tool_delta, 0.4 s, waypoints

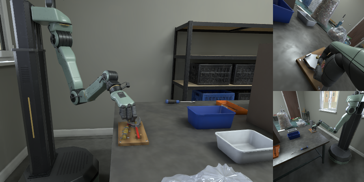R -31 332 775, 12 99 -8, 53 -13 -84, 0, tips 23 44 128, 25 68 130, 8 54 76, -14 52 67. Base. Camera 361, 0 22 98, 100 -1 0

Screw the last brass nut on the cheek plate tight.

R500498500499500569500t501508497i501493496m500499500r500500500 B500500500
